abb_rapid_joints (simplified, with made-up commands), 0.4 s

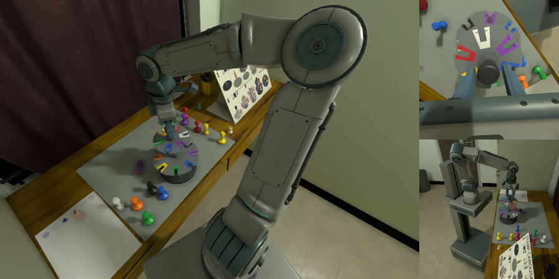R joints 75 30 94 118 -32 68 -42, 437 -10 242, -1 0 -100, -96 27 1, 42. Torso joints 557. Base. Camera -10 109 696, 56 -34 -75, -52 -85 0
MoveAbsJ [75.4,30.1,93.6,117.9,-32.4,68.2,-42.3], v10, fine, tool0;
g_MoveTo 41.5;
Set_torso [557.2];
Set_base [0.0,0.0,0.0];

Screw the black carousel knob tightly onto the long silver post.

MoveAbsJ [72.2,44.7,101.2,117.9,-44.9,78.2,-82.8], v150, fine, tool0;
